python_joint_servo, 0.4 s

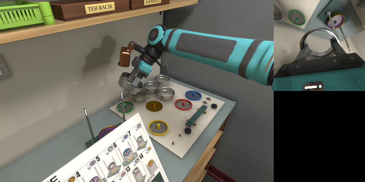R joints -1 6 88 31 70 -67, 777 125 1050, 27 49 -83, -88 47 -1, 72. Base. Camera 252 413 1407, 71 -43 -56, -54 -84 -3
arm.servo_j([-0.023, 0.098, 1.536, 0.542, 1.229, -1.174])
arm.gripper.move(0.072)
base.move(0.000, 0.000, 0.000)

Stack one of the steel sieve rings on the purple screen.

arm.servo_j([-0.102, 0.099, 1.466, 0.685, 1.221, -1.175])
arm.gripper.move(0.084)
